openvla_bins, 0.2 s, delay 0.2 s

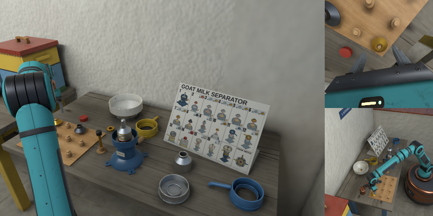R -582 21 1252, 1 87 50, -93 19 -31, 74. Camera 724, 0 -87 -50

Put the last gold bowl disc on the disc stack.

128 128 128 128 128 128 172
